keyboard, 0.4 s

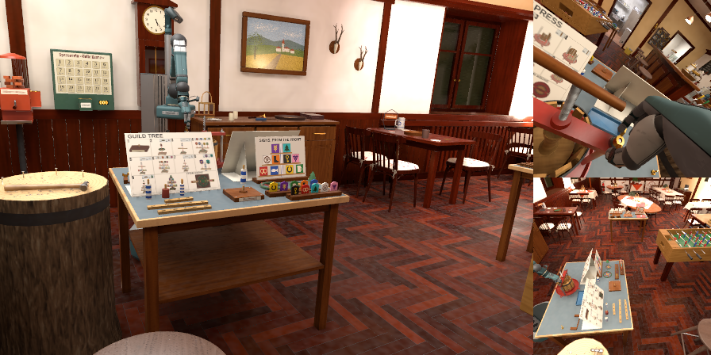R -433 283 2200, 6 100 2, 23 0 -97, 20, tips 15 21 124, 15 68 125, 6 43 74. Base. Camera 1311, 1 25 97, 100 -5 0

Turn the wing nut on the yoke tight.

> a27 w16 e3 z3 index 0 3 0
